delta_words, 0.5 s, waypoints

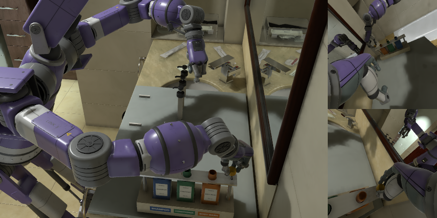R 195 722 666, -1 100 0, 80 1 60, 18, tips 17 30 124, 23 63 125, 6 63 125, -10 43 56. L 105 644 1043, 0 100 1, -20 -1 98, 32, tips 16 -15 109, 16 -79 109, 6 -44 74, -10 -40 66. Base. Camera 921, 0 60 80, 100 0 0

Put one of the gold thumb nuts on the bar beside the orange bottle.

R right 2 down 4 near 2 tipaway 0 close 15t500512496i499493498m501494498r500499501 L right 0 open 1t500500500i500500500m500500500r500500499 B499500500
